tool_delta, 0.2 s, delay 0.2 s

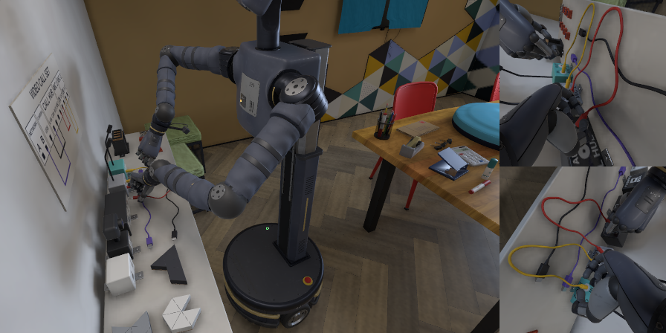R -440 633 982, -57 75 33, -4 37 -93, 11, tips 17 28 107, 17 66 108, 7 44 74, -10 40 66, -21 39 59. L -429 680 789, -56 80 -22, 37 0 -93, 1, tips 18 -35 107, 18 -57 108, 7 -45 63, -10 -43 55, -22 -42 50. Base. Camera 710, -1 57 82, 100 2 0

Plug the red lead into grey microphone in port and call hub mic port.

R500500500t500500500i500500500m500500500r500500499l500500500 L501500500495507493499t500493496i501506496m500500500r500500500l500500500 B500500500
